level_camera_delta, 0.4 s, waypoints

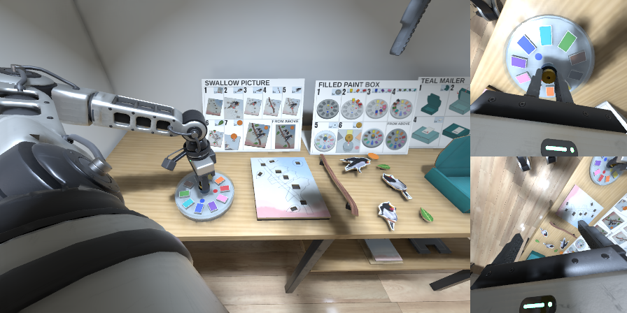R 231 37 197, 0 100 0, -72 0 70, 110. L -101 440 379, 0 100 0, -48 0 88, 25. Base. Head 44 41. Camera 512, 0 66 75, 100 0 0

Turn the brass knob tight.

R500500500 L500502500500500500510 B500500500 E499500
